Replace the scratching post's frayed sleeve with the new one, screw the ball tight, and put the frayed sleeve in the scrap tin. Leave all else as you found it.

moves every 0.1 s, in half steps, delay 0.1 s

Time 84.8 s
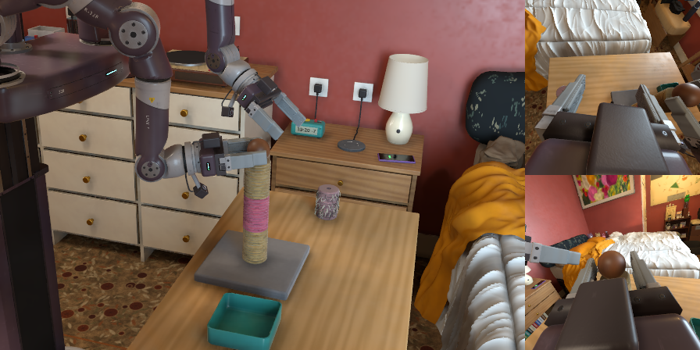C524 R504622552599490510511502401062e441560546 L519621584569557456446500416094e466520613

L507524518500492500500
R498498499500500506500 L515544532500484500500
R498500499499500517500 L522564546500478500500
R498500499497500527500 L526578557500474500500
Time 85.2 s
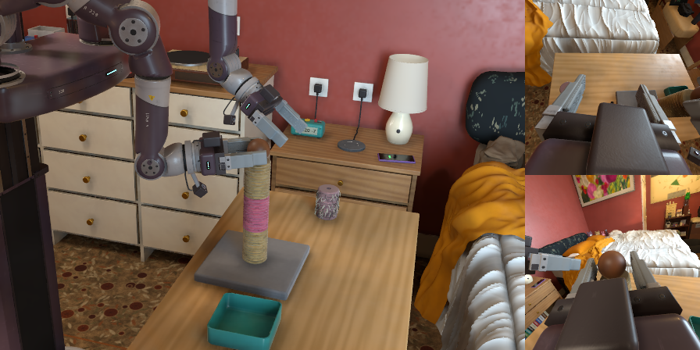C524 R504622552599496510511503401062e441556546 L523631591573558463455500411094e471530615

R498502499494500534500 L526582561501472498500
R498502499495500537500 L526582563501472498500
R496500500497500538500 L526582563500472500500
R496500500494500539500 L525582560500472500500
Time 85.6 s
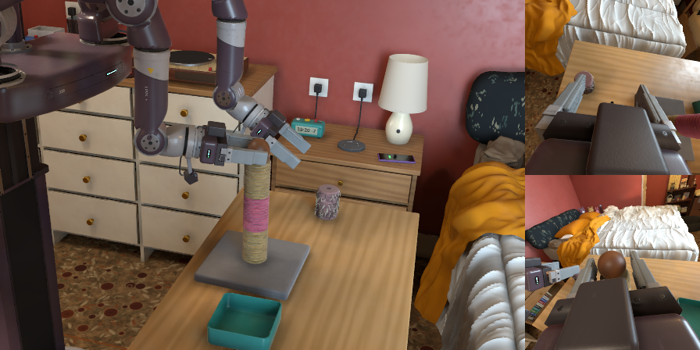C524 R504623552597523510510502401062e440541546 L530650604579557478474499404094e476548618

R498502499494500539500 L525580560502472501500
R496502498496500540500 L521570554502476501500
R496502498497500538500 L515552541503482499500
R496500498495500537500 L507530525501488498500
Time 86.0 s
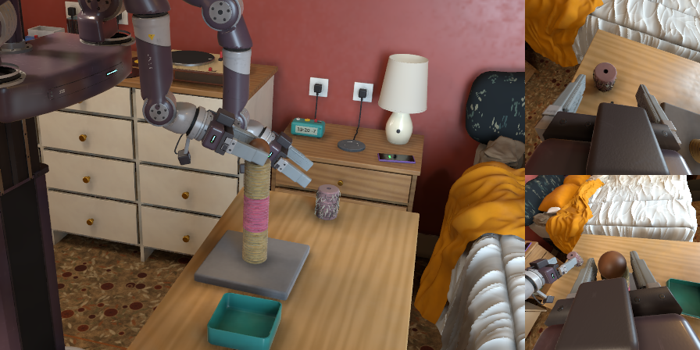C524 R504624552586550509510502400062e437528546 L536665615582557492490500400094e478564621

R494500498494500539500 L501510509500494500500
R494500500494500539500
R494500500496500540500
R494500498496500540500
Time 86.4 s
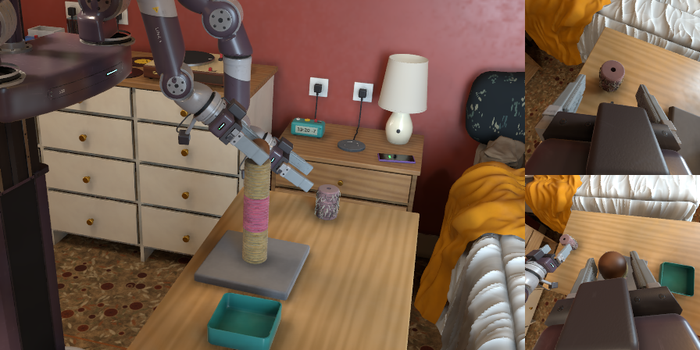C524 R503624552568573507509501400062e435518546 L536667617582557494493500400094e478566621

R494500498494500539500
R494502500494498539500
R494502500497498538500
R493500497497500538500
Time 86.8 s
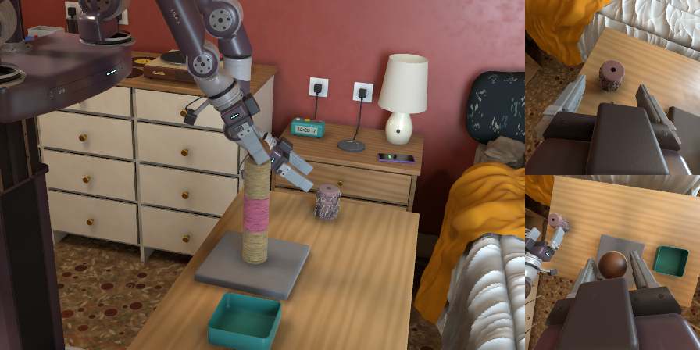C524 R503625552545589505510500400062e436516545 L536667617582557494493500400094e478566621

R492498499496500540500
R492500499494500539500
R494500500495500537500
R494500500496500535500
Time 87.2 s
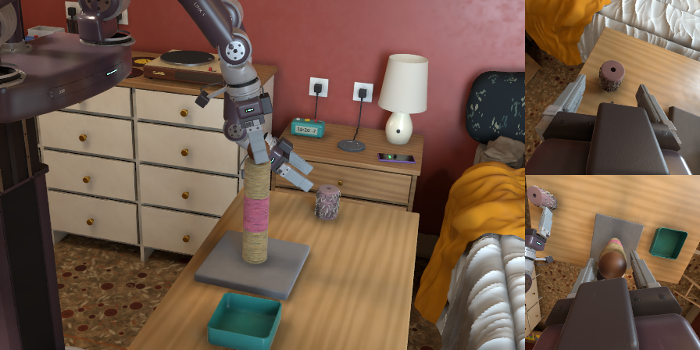C524 R502625552518598501510500400062e441520546 L536667617582557494493500400094e478566621

R494500500497498533500
R494500500499498523500
R494500500500500511500
hold
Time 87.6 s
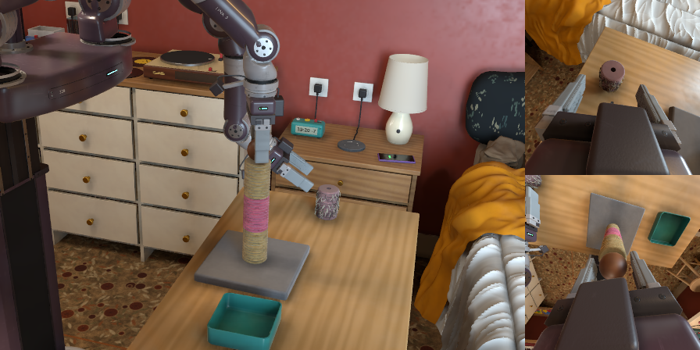C524 R501625552500600500510500401062e445526546 L536667617582557494493500400094e478566621

hold
hold
R496498498500450500496
R494498498498400499500
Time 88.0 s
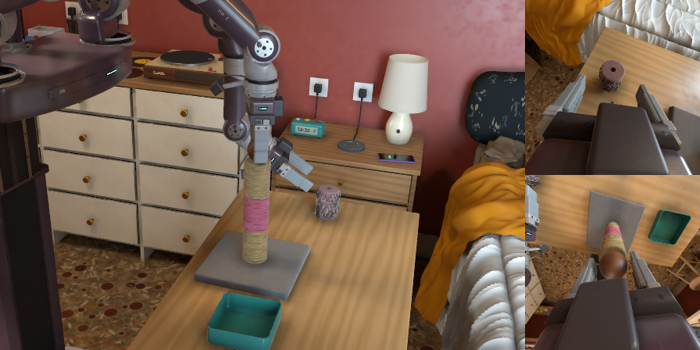C524 R501625552500600500525500403059e445526546 L536667617582557494493500400094e478566621

R494500498499384497500
R496500498500392500500
R496498498500432500500
R496498498500476500500
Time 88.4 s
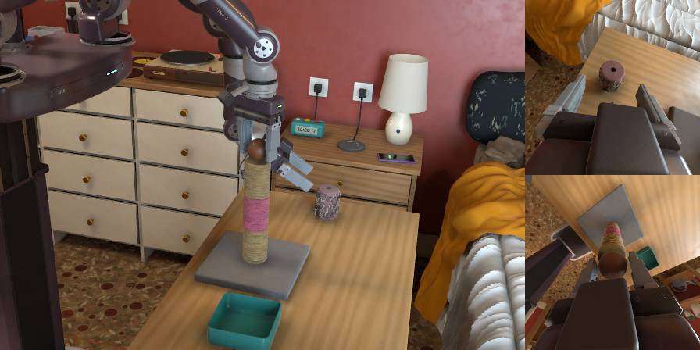C524 R501625552500600500583500445058e445526546 L536667617582557494493500400094e478566621

hold
hold
R496498498500500500460
R496498498500500500460
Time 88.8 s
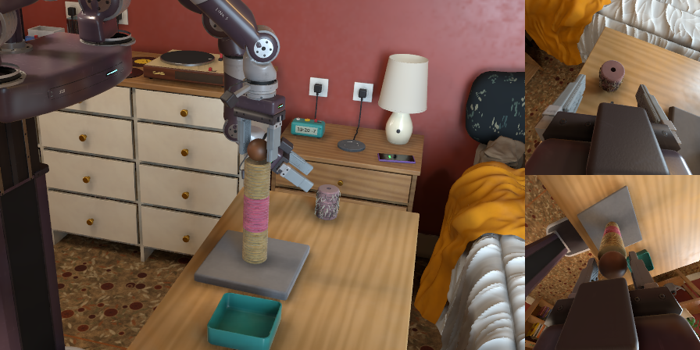C524 R501625552500600500584500446046e445526546 L536667617582557494493500400094e478566621

R496498500500500500460
R496498500501500498490
R496498500501508498490
R496498498500548500490
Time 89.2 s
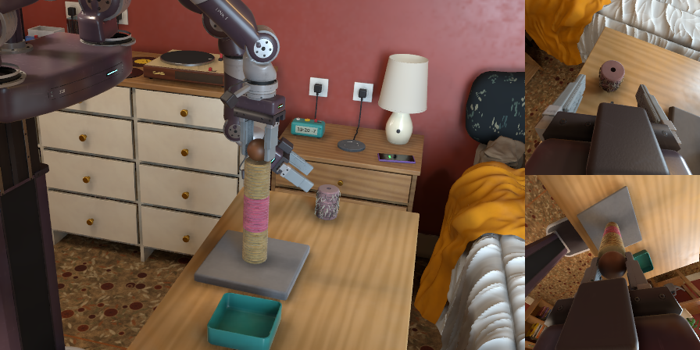C524 R501625552500600500583500444046e445526546 L536667616582557494493500400094e478566621

R496498498500590500500
R496498498500608500500
R496498498502610501500
R496498498502612501500
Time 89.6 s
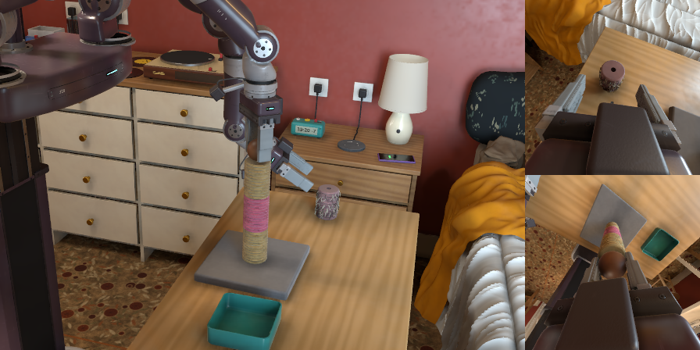C524 R501625552500600500522500403046e445526546 L536667617582557494493500400094e478566621

R496498498502612501500
R496498498502612501500
R496498498503610499500
R496498498503610499500
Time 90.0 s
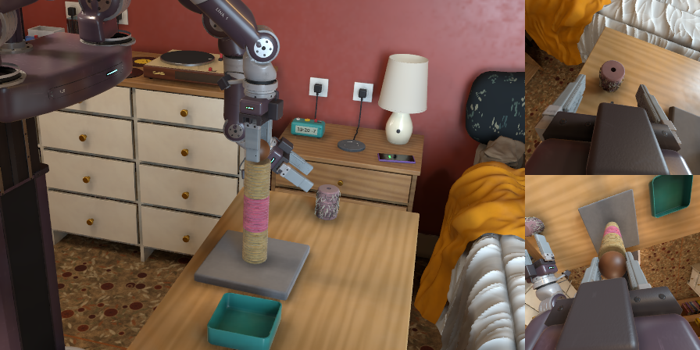C524 R501625552500600499442499419046e445526547 L536667617582557494493500400094e478566621

R496498498503612499500
R496498498503612499500
R496498498503612499500
R496498498503612499500
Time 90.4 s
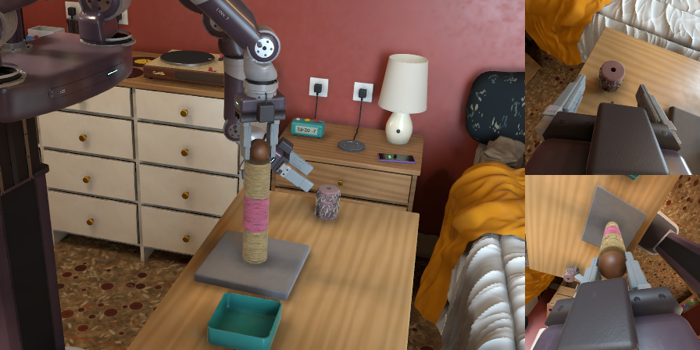C524 R501625552499600499401499490046e445527547 L536667617582557494493500400094e478566621

R496498498503612499500
R496498498501612498500
R494498498501612498500
R494498498501610498500
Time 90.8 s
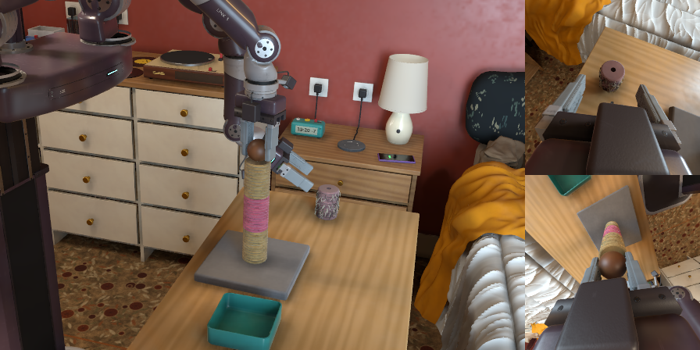C524 R501625552499600500427500568046e445527546 L536667617582557494493500400094e478566621

R494498498501604498500
R494498498501564498500
R494498498500522500500
hold
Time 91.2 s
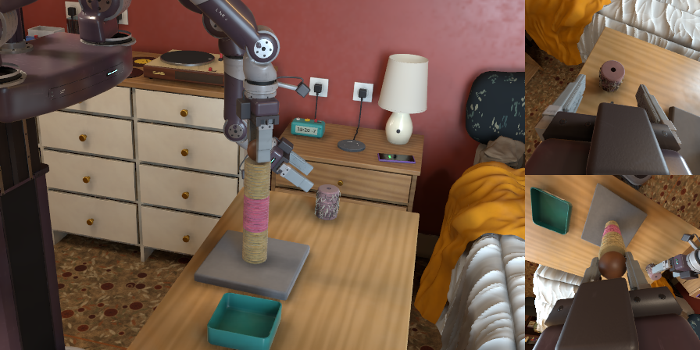C524 R501625552500600500469500595046e445526546 L536667617582557494493500400094e478566621

hold
R494498498500500500513
hold
hold
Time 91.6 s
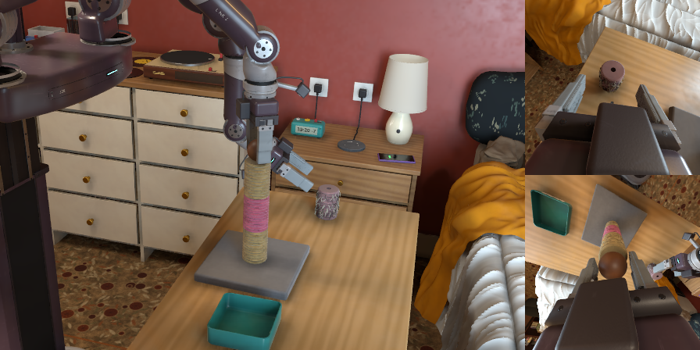C524 R501625552500600500469500595059e444526546 L536667617582557494493500400094e478566621

R496498498500498500500
R497500501500490500500
R499500502500450500500
R500498500500406500500
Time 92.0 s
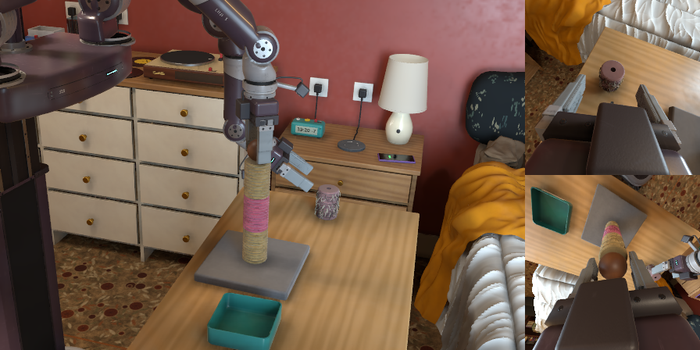C524 R501626552500600500454500589059e445527546 L536667617582557494493500400094e478566621

R498496499498386499500
R496498498498382499500
R496498498500380500500
R496498498500382500500
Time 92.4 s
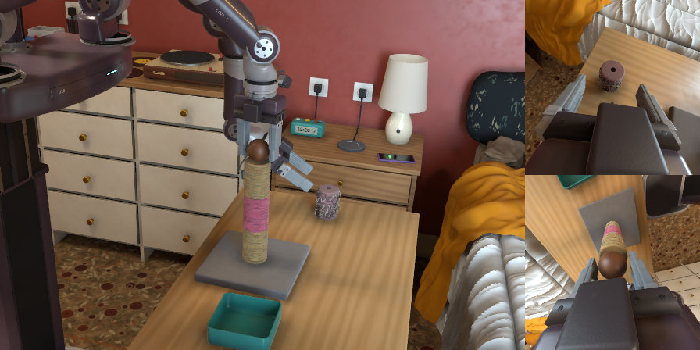C524 R501625552500600500402500520059e445527547 L536667617582557494493500400094e478566621

R498498499500382500500
R498498499500382500500
R496498498498382499500
R496498498498382499500
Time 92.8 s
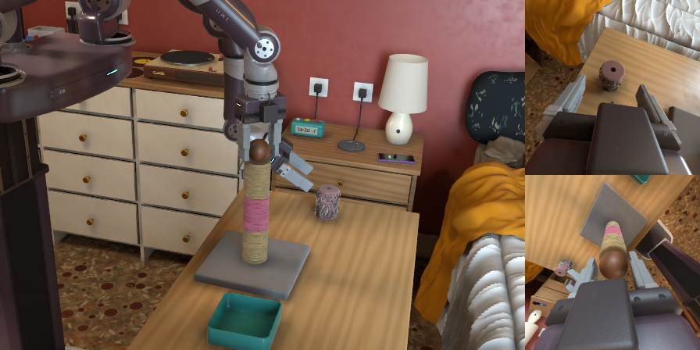C524 R501626552500600500423500436059e445527547 L536667617582557494493500400094e478566621

R496498498500384500500
R496498498500382500500
R498498499500382500500
R498498499498382499500
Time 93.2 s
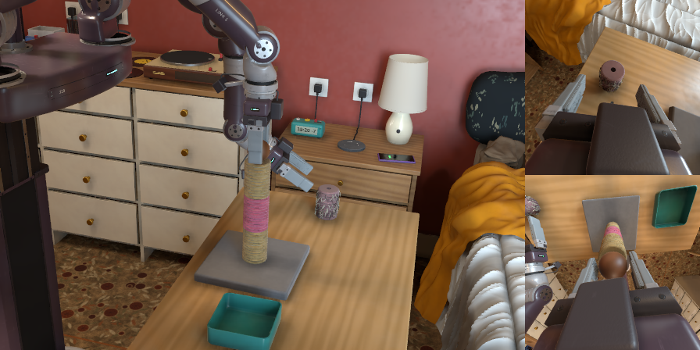C524 R501626552500600500502500400059e445527546 L536667617582557494493500400094e478566621

R496498498498382499500
R496498498498382499500
R496498498500384500500
R496498498500382500500
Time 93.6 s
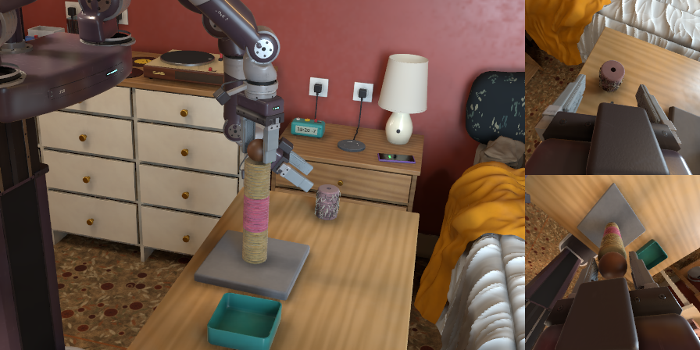C524 R501626552500600500580500440059e445527546 L536667617582557494493500400094e478566621

R496498498498382499500
R498498499498382499500
R498498499498382499500
R496498498501382498500
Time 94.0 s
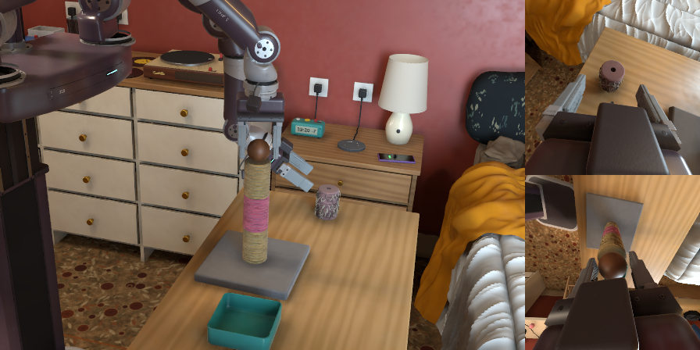C524 R501626552500600500597500525059e445527547 L536667617582557494493500400094e478566621

R496498498500382500500
R496498498498382499500
R496498498499382497500
R496498498500392500500
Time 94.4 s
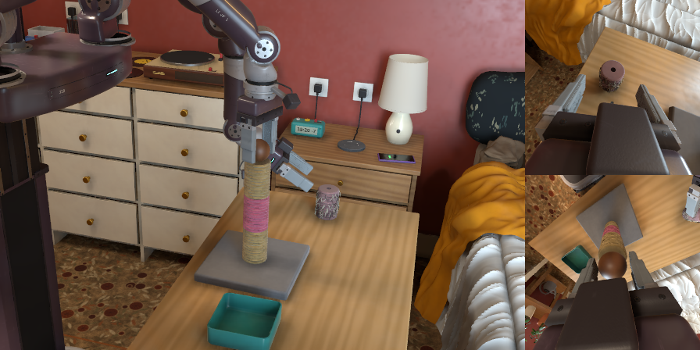C524 R501626552500600500541500591059e444527546 L536667617582557494493500400094e478566621

R496498498500432500500
R498498499
hold
R496498498500500500500
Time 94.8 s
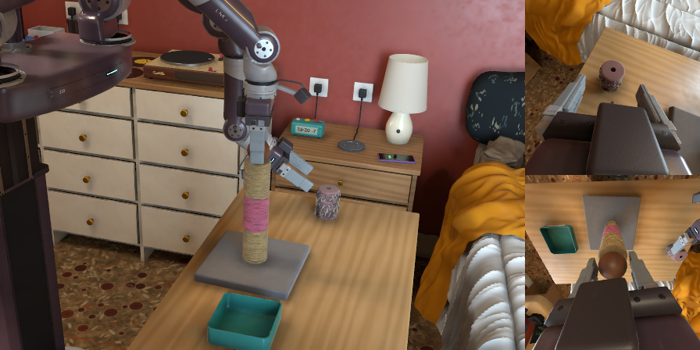C524 R501626552500600500511500599059e445527546 L536667617582557494493500400094e478566621

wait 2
R498498499500502500460
R498498499500500500460
R496498498501500498460
R496498500501500498490
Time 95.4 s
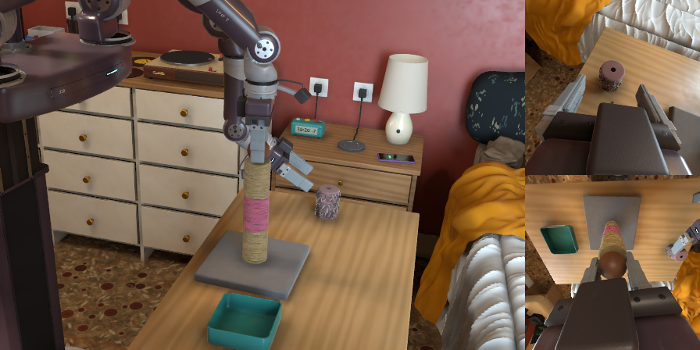C524 R501626552500600500511500599046e444527546 L536667617582557494493500400094e478566621

R496498500500508500490
R496498500500550500490
R496498500502594501500
R496498500502614501500
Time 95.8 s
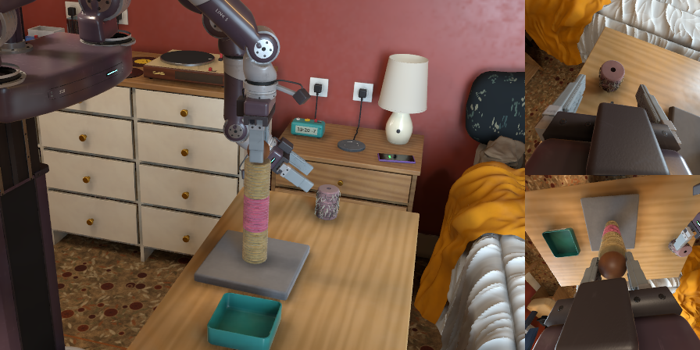C524 R501626552500600500537500593046e444527546 L536667616582557494493500400094e478566621

R496498500502618501500
R497498501502620501500
R497498501503618499500
R497498501503618499500
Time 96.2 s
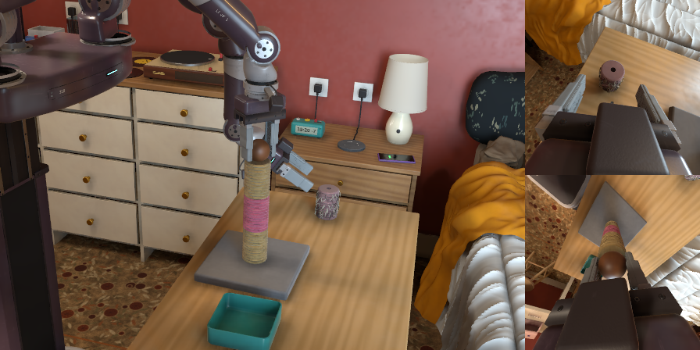C524 R501626552500600499596500529046e444527547 L536667616582557494493500400094e478566621

R497498501503618499500
R497498501503618499500
R499498502503618499500
R499498502503618499500
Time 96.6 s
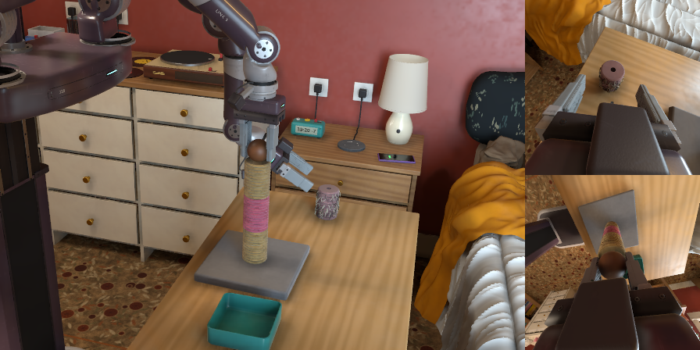C524 R501626552500600500583500443046e444527546 L536667617582557494493500400094e478566621

R499498502501618498500
R500498500502620501500
R500498500503618499500
R500498500503618499500
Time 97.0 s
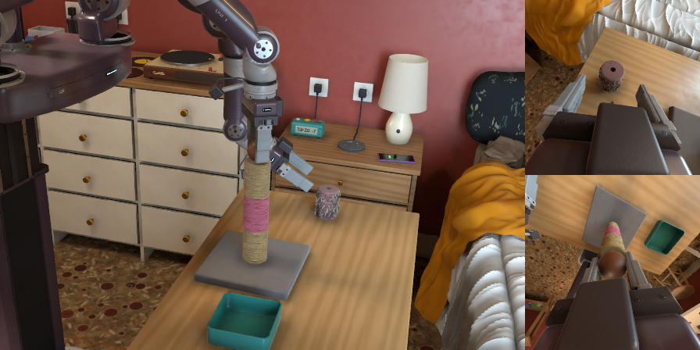C524 R501626552500600499507500400046e444527547 L536667617582557494493500400094e478566621

R500498500503618499500
R500498500503618499500
R500498500503618499500
R498498499503618499500
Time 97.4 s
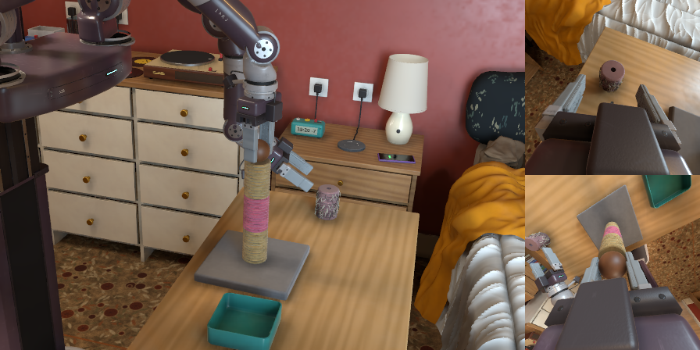C524 R501626552499600499426499432046e445528547 L536667617582557494493500400094e478566621

R498498499503618499500
R499498497503618499500
R499498497502618496500
R499498497501618498500
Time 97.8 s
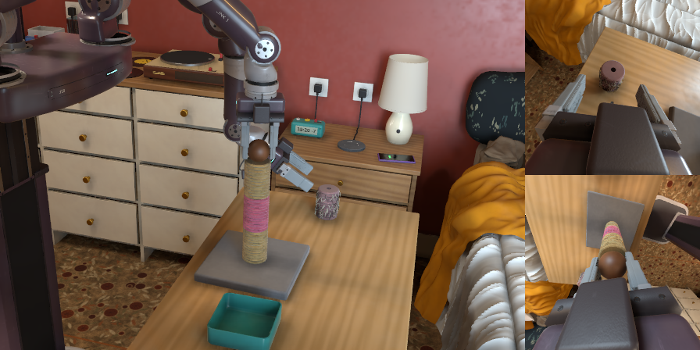C524 R501626552499600500401499516046e445528546 L536667617582557494493500400094e478566621

R498498499501618498500
R496498498501618498500
R496498498501610498500
R496498498500568500500
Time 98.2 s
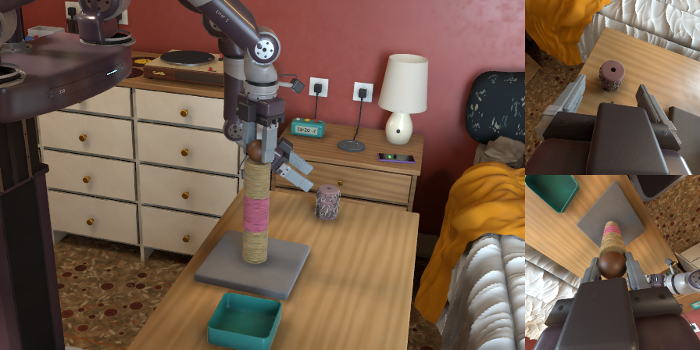C524 R501626552500600500450500587046e444527546 L536667617582557494493500400094e478566621

R496498498500524500500
hold
hold
R496498498500500500512
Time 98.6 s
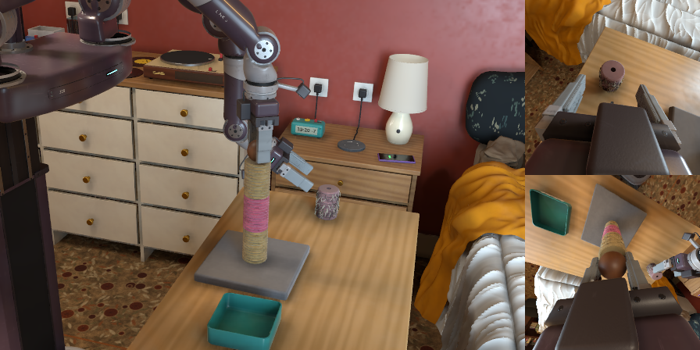C524 R501626552500600500469500595046e444527546 L536667617582557494493500400094e478566621

hold
hold
hold
R498498499500490500500
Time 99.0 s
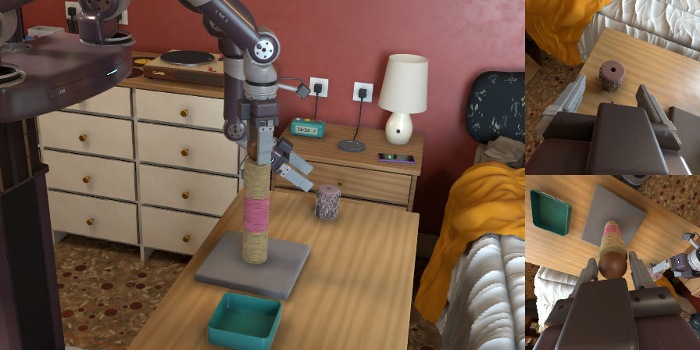C524 R501626552500600500469500595058e444528546 L536667617582557494493500400094e478566621

R498498499498450499500
R496498498498406499500
R496498500500386500500
R496498498500382500500
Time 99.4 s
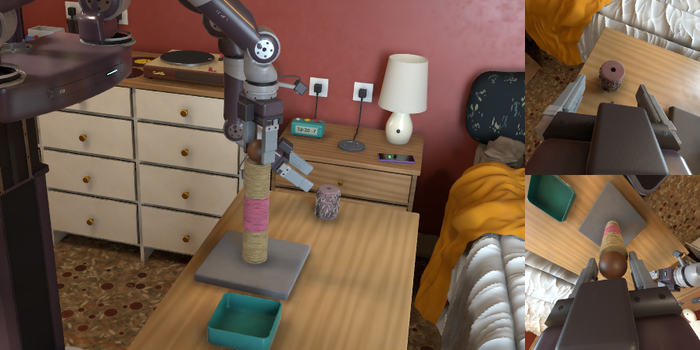C524 R501626552500600500428500570058e444528547 L536667617582557494493500400094e478566621

R496498498500382500500
R496498498500382500500
R496498498501382498500
R496498498499382497500
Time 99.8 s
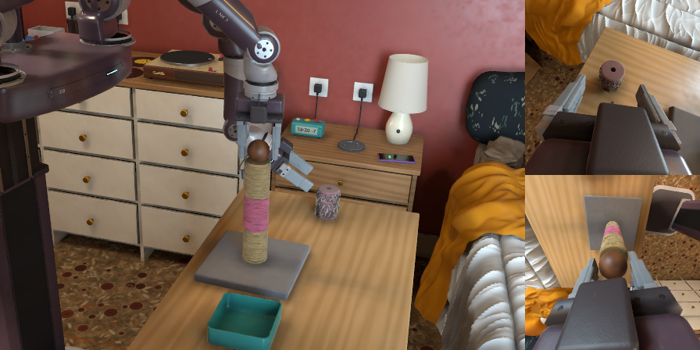C524 R501626552500600500401500487058e444527546 L536667617582557494493500400094e478566621

R496498498498382499500
R498498499497382501500
R498498499500382500500
R496498498500384500500
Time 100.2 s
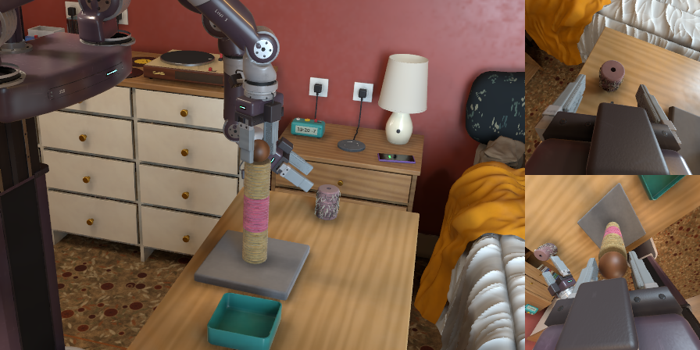C524 R501626552500600500449500414058e444528546 L536667617582557494493500400094e478566621

R496498498498382499500
R496498498498382499500
R496498498498382499500
R496498498498382499500
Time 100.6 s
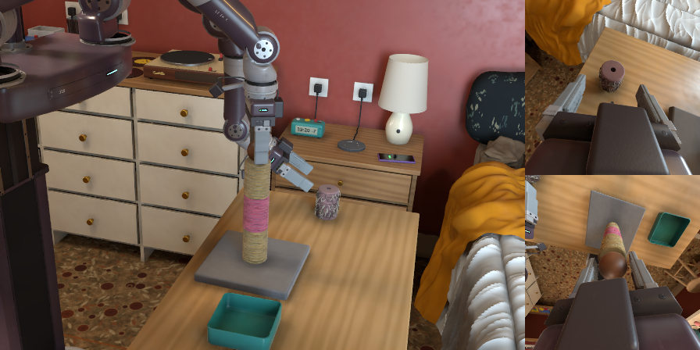C524 R501626552500600500535500406058e444527546 L536667617582557494493500400094e478566621

R497498501498382499500
R498498499500382500500
R496498498500382500500
R496498498498382499500
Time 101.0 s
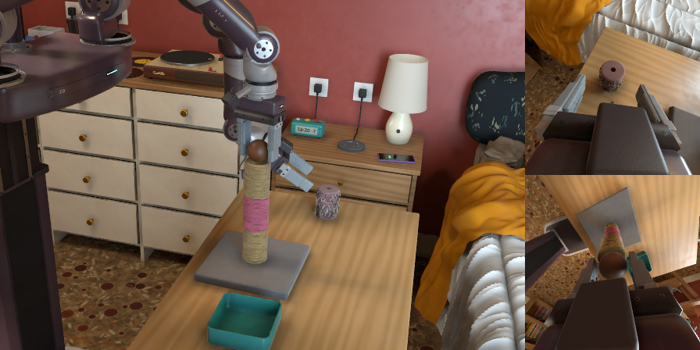C524 R501626552500600500595500469058e444528546 L536667617582557494493500400094e478566621

R496498498498382499500
R496498498498384499500
R496498498498382499500
R498498499500382500500
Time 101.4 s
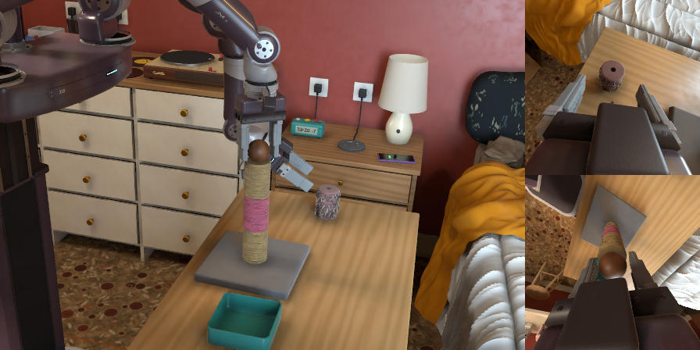C524 R501626552500600500583500555058e444528547 L536667617582557494493500400094e478566621

R498498499500382500500
R496498498501390498500
R496498498501432498500
hold
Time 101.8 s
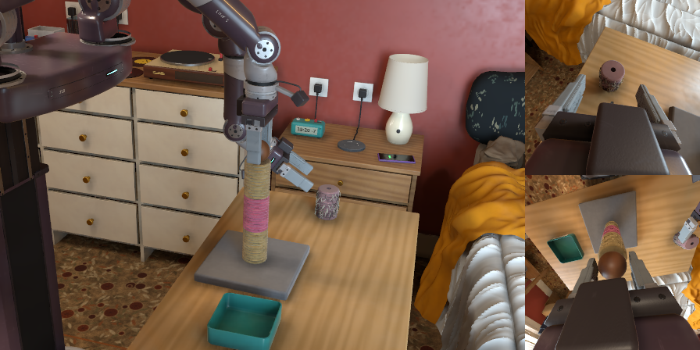C524 R501626552500600500515500599058e444528546 L536667617582557494493500400094e478566621

R498498499500498500500
Re506494502
hold
hold
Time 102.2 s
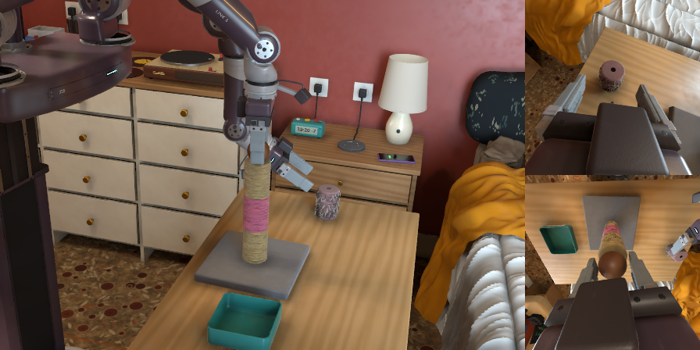C524 R501626552500600500512500599058e445527546 L536667617582557494493500400094e478566621

R496498498500500500460
R496498498500500500460
R496498498501500498460
R496498500500500500490
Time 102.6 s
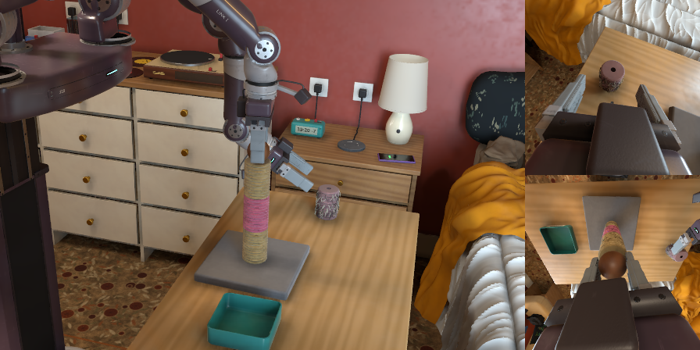C524 R501626552500600500512500599047e445527546 L536667617582557494493500400094e478566621

R496498500500508500490
R496498500500550500490
R496498500500594500500
R496498500500614500500
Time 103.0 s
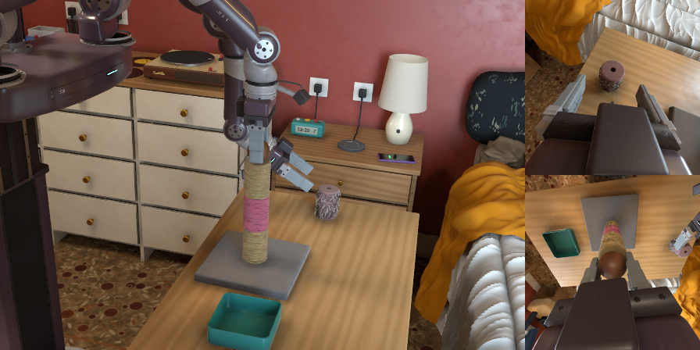C524 R501626552500600500537500593047e445527546 L536667616582557494493500400094e478566621

R496498500502618501500
R496498500502618501500
R497498501502620501500
R497498501503620499500
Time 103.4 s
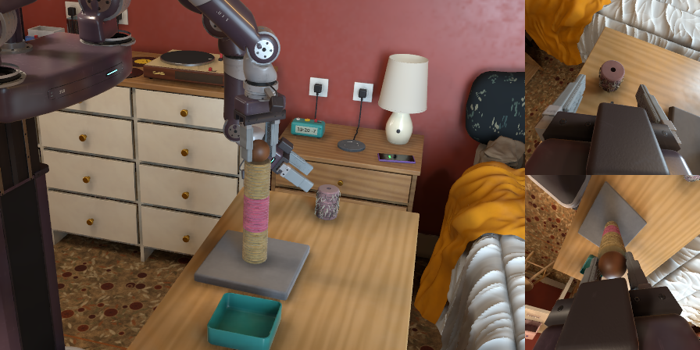C524 R501626552500600500595500530047e445527546 L536667617582557494493500400094e478566621

R497498501503620499500
R497498501503618499500
R499498502503618499500
R499498502502620501500
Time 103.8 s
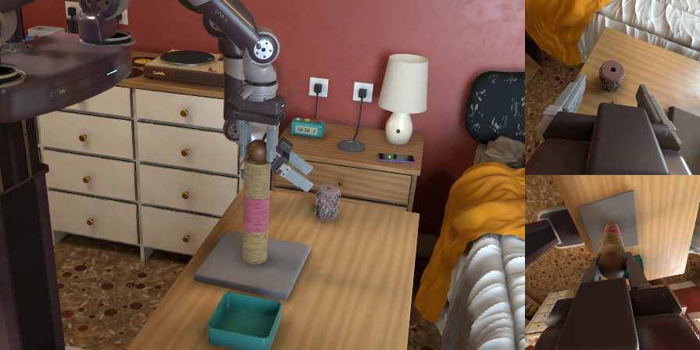C524 R501626552500600500583500444047e445527546 L536667617582557494493500400094e478566621

R499498502502620501500
R500498500503618499500
R500498500503618499500
R500498500503620499500
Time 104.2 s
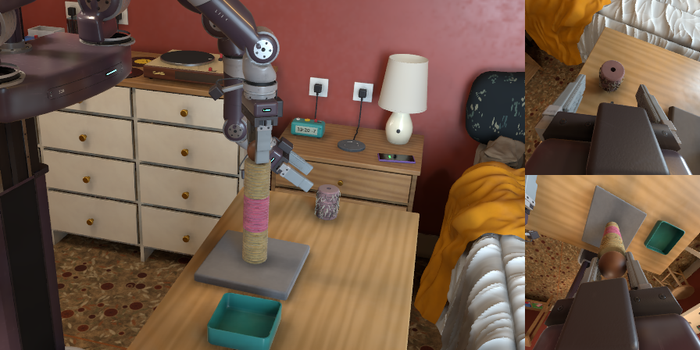C524 R501626552500600499507499400047e445527547 L536667617582557494493500400094e478566621

R500498500503618499500
R500498500503618499500
R500498500503620499500
R499498497503620499500
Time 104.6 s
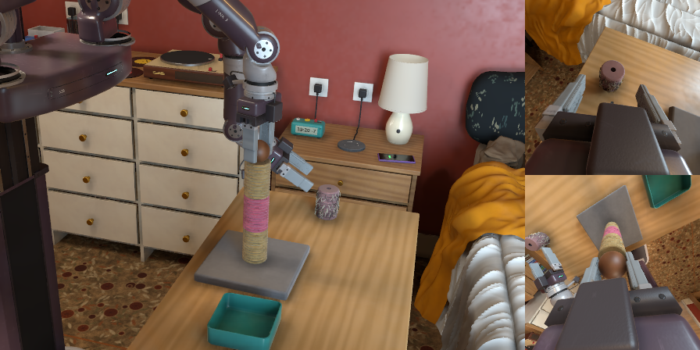C524 R501626552499600499426499432047e445528547 L536667617582557494493500400094e478566621

R499498497503618497500
R499498497503618497500
R499498497502618496500
R499498497501618498500
